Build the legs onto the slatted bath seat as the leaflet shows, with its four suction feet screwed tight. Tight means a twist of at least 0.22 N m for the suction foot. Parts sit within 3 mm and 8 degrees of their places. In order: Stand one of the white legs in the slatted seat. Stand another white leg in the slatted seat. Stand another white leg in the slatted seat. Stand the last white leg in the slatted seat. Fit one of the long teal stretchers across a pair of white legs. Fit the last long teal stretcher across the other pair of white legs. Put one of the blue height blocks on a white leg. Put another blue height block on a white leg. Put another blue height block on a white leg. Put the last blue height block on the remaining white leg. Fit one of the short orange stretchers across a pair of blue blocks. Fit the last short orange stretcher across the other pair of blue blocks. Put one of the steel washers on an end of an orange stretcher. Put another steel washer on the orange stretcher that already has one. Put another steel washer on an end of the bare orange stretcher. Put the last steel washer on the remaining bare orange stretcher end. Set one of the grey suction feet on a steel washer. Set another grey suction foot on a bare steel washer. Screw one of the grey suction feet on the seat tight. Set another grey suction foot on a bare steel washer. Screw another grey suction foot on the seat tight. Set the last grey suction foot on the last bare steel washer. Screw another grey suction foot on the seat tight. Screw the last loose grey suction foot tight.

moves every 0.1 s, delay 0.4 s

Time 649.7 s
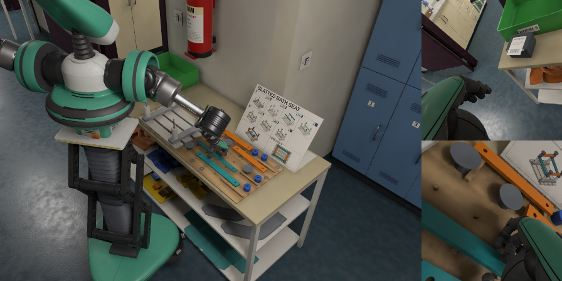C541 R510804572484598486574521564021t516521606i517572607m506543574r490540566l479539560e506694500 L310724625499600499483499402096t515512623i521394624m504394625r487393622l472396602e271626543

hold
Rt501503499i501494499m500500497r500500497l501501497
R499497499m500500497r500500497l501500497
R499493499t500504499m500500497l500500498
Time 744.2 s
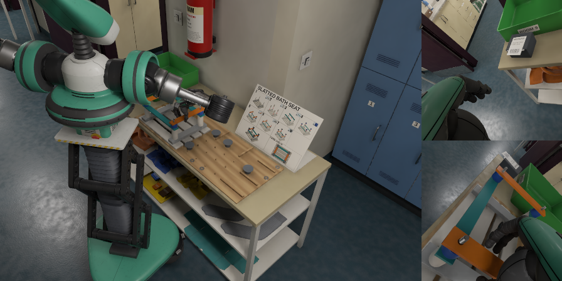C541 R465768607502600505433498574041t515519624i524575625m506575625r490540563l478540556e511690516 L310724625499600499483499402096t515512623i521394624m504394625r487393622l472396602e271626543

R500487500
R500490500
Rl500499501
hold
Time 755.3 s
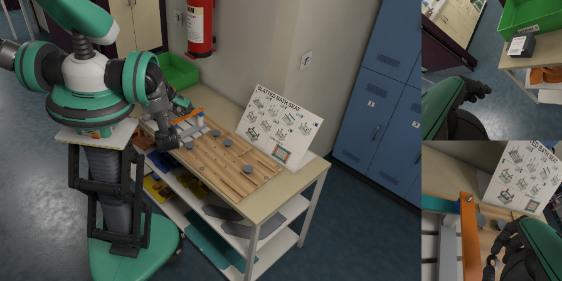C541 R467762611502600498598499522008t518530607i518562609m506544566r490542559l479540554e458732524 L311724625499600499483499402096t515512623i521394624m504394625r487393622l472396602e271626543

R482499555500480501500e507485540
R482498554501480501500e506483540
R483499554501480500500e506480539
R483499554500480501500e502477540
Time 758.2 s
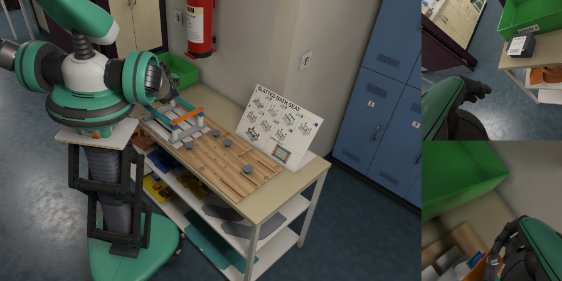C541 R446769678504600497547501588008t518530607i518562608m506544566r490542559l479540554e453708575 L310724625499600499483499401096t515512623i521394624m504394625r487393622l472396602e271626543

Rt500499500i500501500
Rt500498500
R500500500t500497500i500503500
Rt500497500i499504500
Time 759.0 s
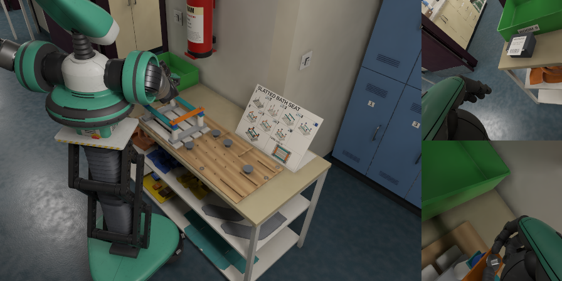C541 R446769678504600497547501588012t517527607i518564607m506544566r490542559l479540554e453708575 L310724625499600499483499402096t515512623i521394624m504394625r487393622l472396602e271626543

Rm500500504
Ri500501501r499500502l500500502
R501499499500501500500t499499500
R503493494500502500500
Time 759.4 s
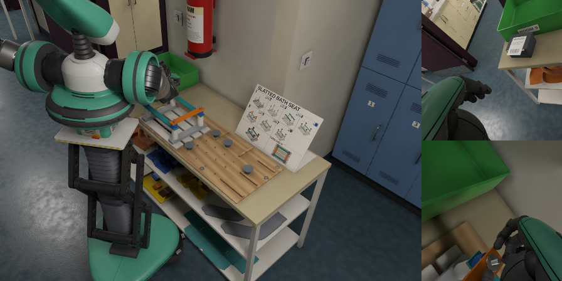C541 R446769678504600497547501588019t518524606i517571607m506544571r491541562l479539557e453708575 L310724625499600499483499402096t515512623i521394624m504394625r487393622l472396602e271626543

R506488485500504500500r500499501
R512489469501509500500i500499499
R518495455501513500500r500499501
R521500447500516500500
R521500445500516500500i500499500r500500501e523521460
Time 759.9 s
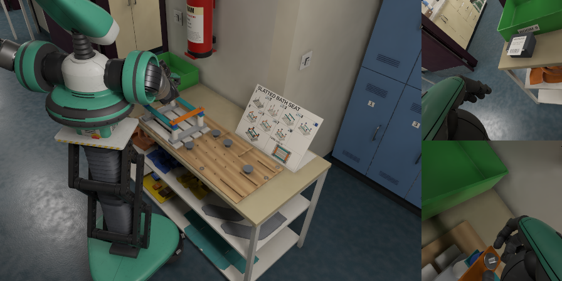C541 R447767676504600497550501587020t517523606i517572608m506544574r490541565l478539559e455710573 L310724625499600499483499402096t515512623i521394624m504394625r487393622l472396602e271626543

R521500445500516500500
R521500446500516500500
R521501446499517500500
R522500445499517500500
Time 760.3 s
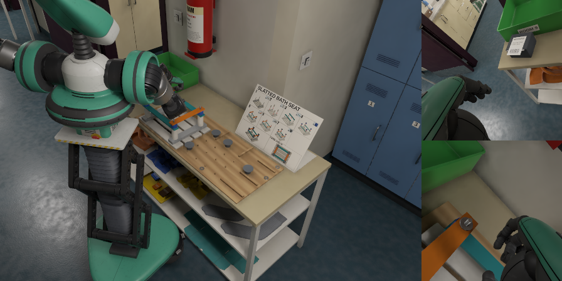C541 R454765659503600498564500577020t517523606i517572607m506544574r490540565l478539559e462719561 L311724625499600499483499402096t515512623i521394624m504394625r487393622l472396602e271626543

R522500445500516500500
R522500445500516500500
R521501445500517500500e512501459
R521501446500517500500
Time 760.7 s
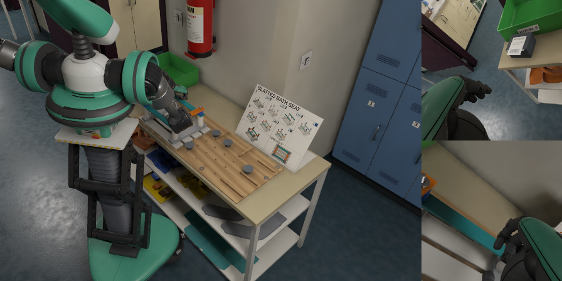C541 R462765636502600498580499560019t517523606i517571607m506544574r490540566l478539559e469725544 L310724625499600499483499402096t515512623i521394624m504394625r487393622l472396602e271626543

R522500446500516500500
R522500445499516500500
R522500445499517500500
R521500445500517500500
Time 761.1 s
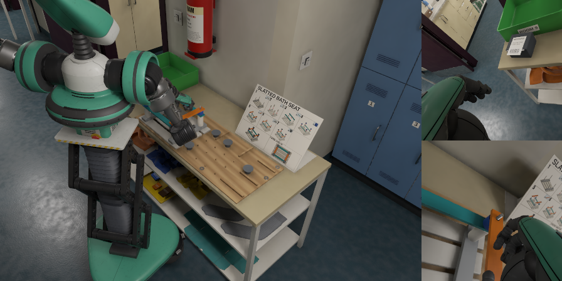C541 R470765614501600499591499541019t517523606i517571607m506544574r490541566l478539559e474727526 L310724625499600499483499402096t515512623i521394624m504394625r487393622l472396602e271626543

R521500445500516500500e504485454
R522501445500516500500e502482454
R522501445500517500500e498480454
R521501445500517500500e492478455
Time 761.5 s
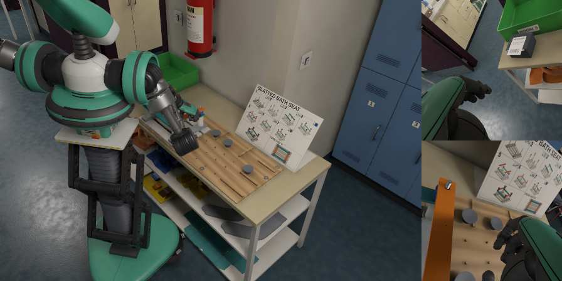C541 R479765589500600500599500516019t517523606i517571607m506544574r490541566l478539559e477724502 L310724625499600499483499402096t515512623i521394624m504394625r487393622l472396602e271626543

R520507447500518499500e487479459
R519517451500518499500e484483466
R515533463500512500500e486489477
R510546476499505500500e490496489
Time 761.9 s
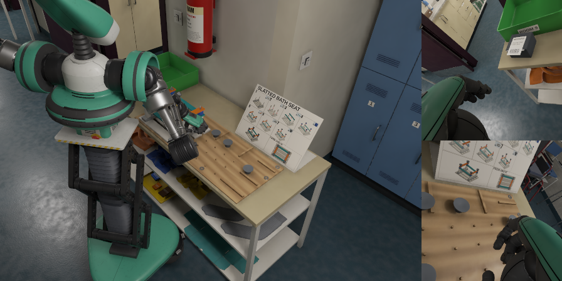C541 R486765569499600501600501497019t517523606i517571607m506544574r490541566l478539559e477718488 L311724625499600499483499402096t515512623i521394624m504394625r487393622l472396602e271626543

R505553489e493505502
R501554496e494511509
R500546500e494512511
R500533500e495510509
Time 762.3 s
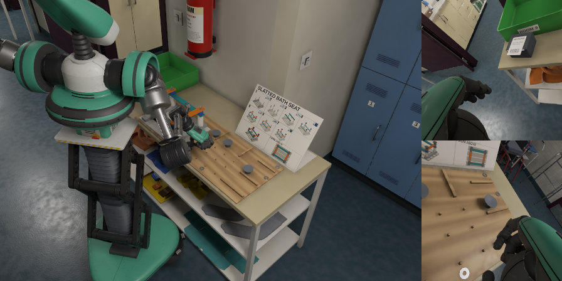C541 R493775552499600501597501477019t517523606i517571607m506544574r490540566l478539559e471711474 L310724625499600499483499401096t515512623i521394624m504394625r487393622l472396602e271626543

R500517500e498505505
hold
hold
hold
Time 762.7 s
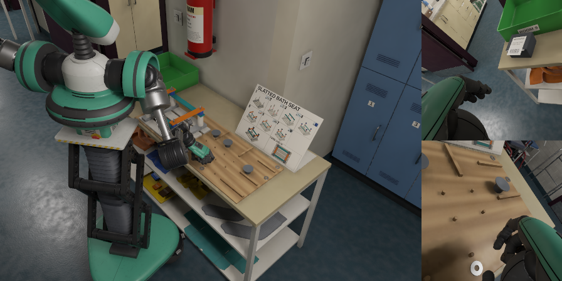C541 R494795550500600500597500477019t517523606i517571607m506544574r490541566l478539559e469714476 L311724625499600499483499402096t515512623i521394624m504394625r487393622l472396602e271626543

R499509500
R499518500
R499520500501500500500
R499515500
R500509500
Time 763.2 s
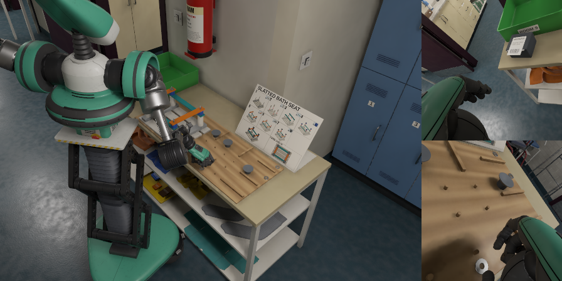C541 R494798550500600500597500477019t517523606i517571607m506544574r490540566l478539559e468716478 L310724625499600499483499402096t515512623i521394624m504394625r487393622l472396602e271626543

R500503500
hold
Rt500502500i500498501
Rt501505500i501496501
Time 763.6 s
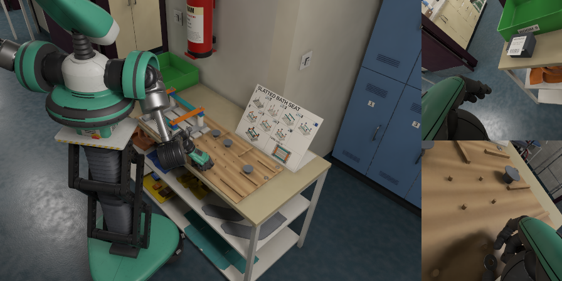C541 R493805551500600501597500477019t517523606i517571607m506544574r490541566l478539559e466718480 L310724625499600499483499402096t515512623i521394624m504394625r487393622l472396602e271626543

hold
Ri501496500
Rt500502500i500495500
hold
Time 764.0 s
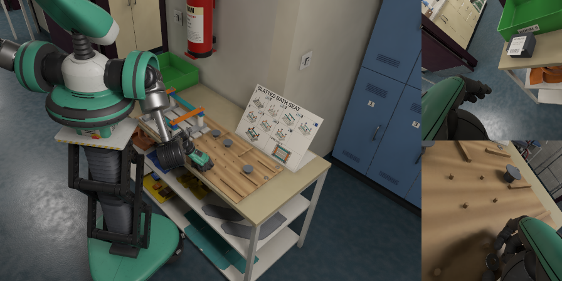C541 R494805550500600501597500477017t517524606i517570607m506544574r490541566l478539559e466718480 L310724625499600499483499402096t515512623i521394624m504394625r487393622l472396602e271626543

Rt500502500i500496500
Ri500496501
Rt500503500i500496501
Rt500499500i500499500
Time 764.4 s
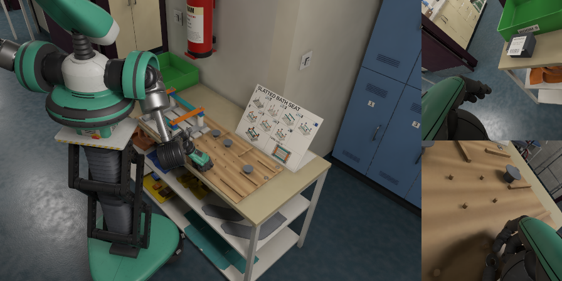C541 R494805550500600501597500477011t517528606i518565607m506544574r490541566l478539559e466718480 L310724625499600499483499402096t515512623i521394624m504394625r487393622l472396602e271626543

Rt500502499i500498499m500500498r500500498l501500498
Rm500500497r500500497
Rt501503499i501497499m500500497l501500497
R500498500m500500497r500500497
R500494500m500500497r500500497l500500498
R500488500t500503499m500500497l500501498
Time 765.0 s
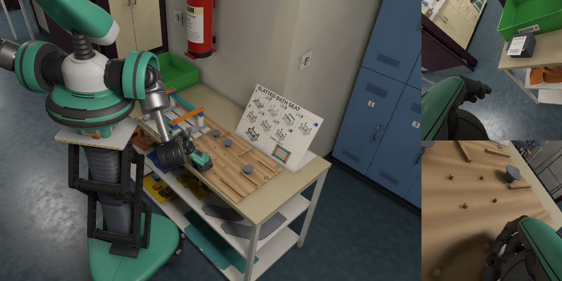C541 R494805550500600501597500477010t517529606i518564607m507544572r490540564l479539558e466718480 L310724625499600499483499402096t515512623i521394624m504394625r487393622l472396602e271626543

R500484500
R500480500m500500498r500501498l500501498e506493495
R501480500
R500486500
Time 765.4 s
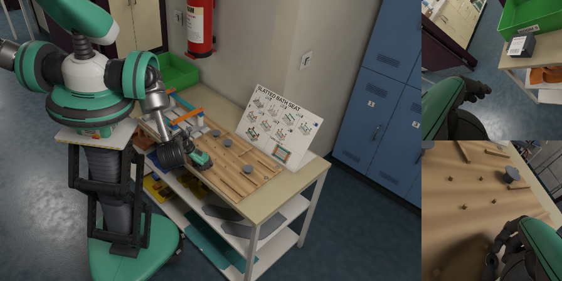C541 R493803550500600501597500477010t518529607i518564608m507544569r490540561l479540555e466717479 L311724625499600499483499402096t515512623i521394624m504394625r487393622l472396602e271626543

hold
R500499500
hold
R500498500
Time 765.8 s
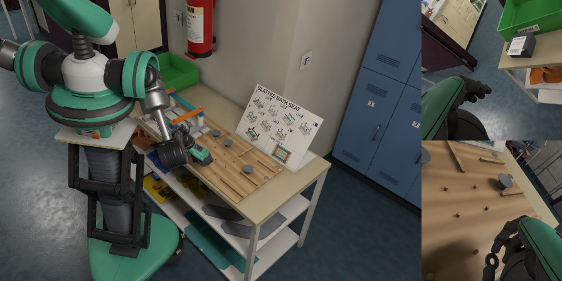C541 R493796550500600501597500477010t518529607i518564608m507544567r490541559l478541553e468714477 L310724625499600499483499402096t515512623i521394624m504394625r487393622l472396602e271626543

R500489500
R500477500
R500462501
R499452501e507488490
R497446505e509491494
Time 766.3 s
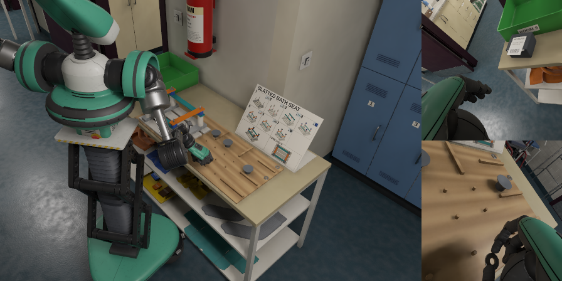C541 R493794550500600501597500477010t518529607i518564608m507544567r490541559l478541553e468714476 L310724625499600499483499402096t515512623i521394624m504394625r487393622l472396602e271626543

R492448510499499500500e508497501
R485459518499493500500e509503509
R478471527499487500500e513507516
R471484535500483500500e514513525
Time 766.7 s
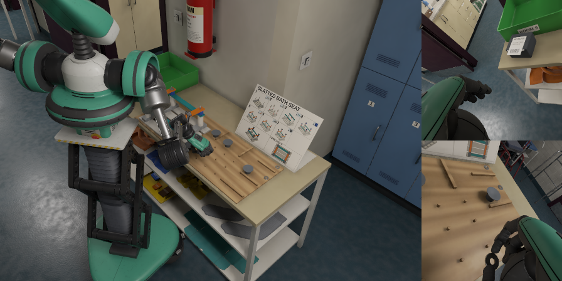C541 R493779551500600501597500477009t518529607i518564608m507544567r490541559l478541553e469711473 L310724625499600499483499401096t515512623i521394624m504394625r487393622l472396602e271626543

R467491540500481500500
R465496542500480501500
R464497543500480501500
R463498543500481501500
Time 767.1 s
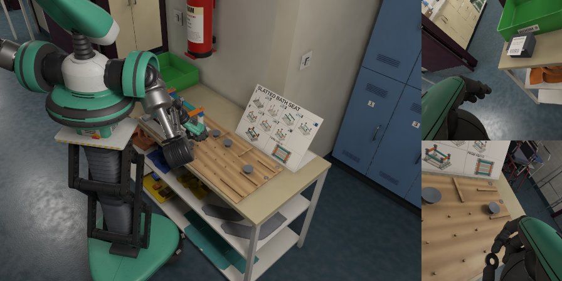C541 R484763561500600501600500492009t518529607i518564608m507544567r490541559l478541553e475712479 L310724625499600499483499402096t515512623i521394624m504394625r487393622l472396602e271626543

R462498544500481501500
R462498544500481501500e495516542
R463497544500481501500
R463497543501481501500
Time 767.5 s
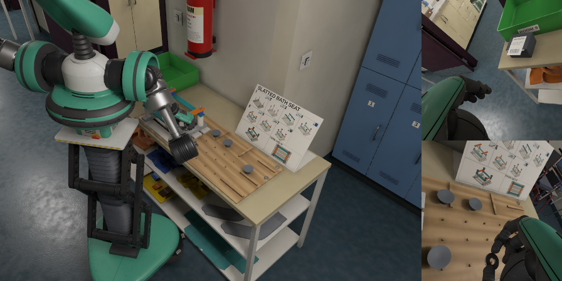C541 R470761578500600500598500519009t518529607i518564608m507544567r490541559l478541553e477721494 L311724625499600499483499402096t515512623i521394624m504394625r487393622l472396602e271626543

R463498543501480501500
R463498543500480501500
R463498544500481501500
R463497544500481501500e487502539
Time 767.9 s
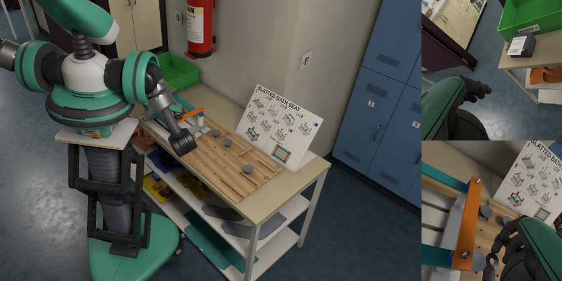C541 R457760594500600499591500541009t518529607i518564608m507544567r490541559l478541553e475726507 L310724625499600499483499402096t515512623i521394624m504394625r487393622l472396602e271626543

R463498543501481501500e488500539
R463497543501481501500
R462498543500481502500
R462497544500480502500
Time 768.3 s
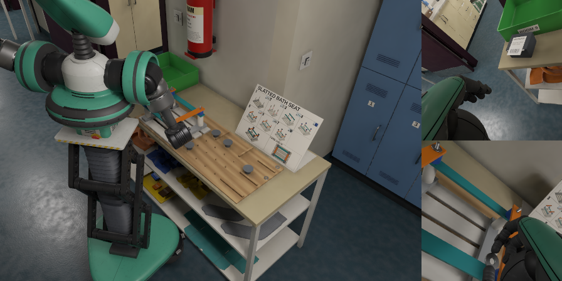C541 R443760612500600499577501564009t518529607i518564608m507544567r490541559l478541553e469729523 L310724625499600499483499402096t515512623i521394624m504394625r487393622l472396602e271626543

R463498543500480501500e485490536
R464499541501481501500e493484539
R468502538501483501500e494484535
R478511527501488502500e493490521
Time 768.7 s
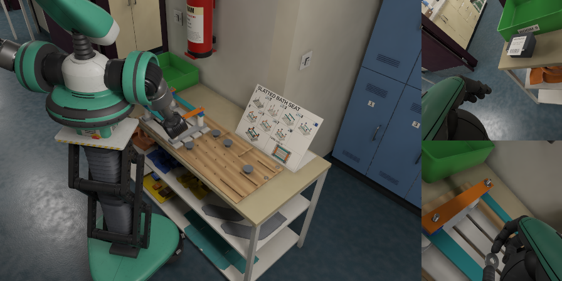C541 R428759629500600498557501582009t518529607i518564608m507544567r490541559l478541553e464729539 L311724625499600499483499401096t515512623i521394624m504394625r487393622l472396602e271626543

R488518514500494502500
R495514504
hold
hold
